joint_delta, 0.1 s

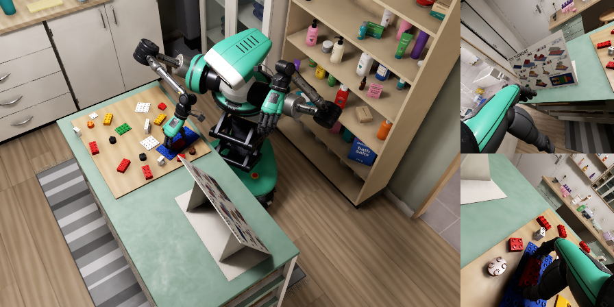R joints -17 139 62 122 90 -80 93, 511 -102 40, -3 -1 -100, 95 -31 -2, 60, tips 14 1 125, 24 76 126, 6 77 125, -10 42 56, -22 42 50. L joints 156 61 -71 103 99 -115 44, 427 281 280, 1 0 -100, -100 0 -1, 96, tips 15 12 123, 21 -106 124, 4 -106 125, -13 -107 122, -28 -104 102. Torso joints 74. Base. Camera 1468 599 1412, -57 -26 -78, -43 90 1

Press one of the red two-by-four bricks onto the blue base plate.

R501500500499501499498502t500499500i500502500m500501500r500500500l501500500 Lt500500500 B500500500
